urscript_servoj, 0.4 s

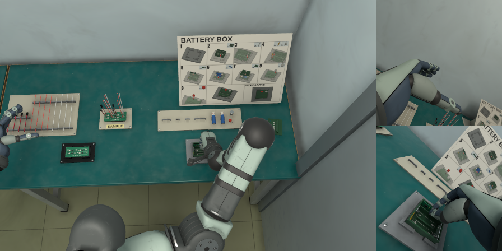R joints 134 42 -23 129 -27 40 -39, 416 -354 39, 17 14 -98, 94 -31 12, 0, tips 13 32 104, 14 47 105, 5 37 59, -8 35 52. L joints 144 68 31 126 -14 13 1, 525 147 388, 29 -95 -9, -95 -28 -13, 81, tips 13 10 103, 18 -89 104, 3 -89 105, -11 -90 102. Torso joints 698. Base. Camera -4 -146 1279, 38 -14 -92, -33 -94 0
servoj([2.3313, 0.7314, -0.3940, 2.2523, -0.4662, 0.7031, -0.6772]) # right
rq_move(255) # right
set_thumb([0.013, 0.032, 0.104]) # right
set_index([0.014, 0.047, 0.105]) # right
set_middle([0.005, 0.037, 0.059]) # right
set_ring([-0.008, 0.035, 0.052]) # right
servoj([2.5114, 1.1808, 0.5476, 2.1904, -0.2453, 0.2309, 0.0228]) # left
rq_move(0) # left
set_thumb([0.013, 0.010, 0.103]) # left
set_index([0.018, -0.089, 0.104]) # left
set_middle([0.003, -0.089, 0.105]) # left
set_ring([-0.011, -0.090, 0.102]) # left
set_torso([0.698])
set_base([0.000, 0.000, 0.0000])

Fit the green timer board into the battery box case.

servoj([2.3198, 0.7268, -0.3679, 2.2588, -0.4323, 0.7523, -0.6059]) # right
set_thumb([0.013, 0.037, 0.103]) # right
set_index([0.014, 0.043, 0.104]) # right
set_ring([-0.008, 0.035, 0.053]) # right
set_base([0.000, 0.000, 0.0002])
